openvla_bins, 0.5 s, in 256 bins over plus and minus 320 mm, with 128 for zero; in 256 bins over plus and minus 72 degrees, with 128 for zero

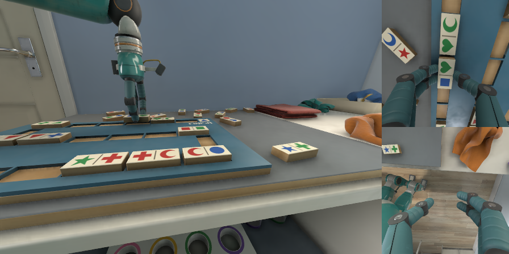R 411 -122 82, 0 96 29, 96 -8 26, 44, tips 0 -31 146, 12 30 146, -12 30 147. L -148 -34 349, 0 96 29, 19 29 -94, 25, tips 0 22 145, 12 -20 147, -12 -21 146. Base. Head 6 17. Camera 125, 0 -96 -30

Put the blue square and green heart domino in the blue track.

128 128 128 128 128 128 89 128 128 128 128 128 128 128 128 128 128 130 129 128 128 128 20 128 131 129 128 125 129 128 126 128 128 128 128 128 128
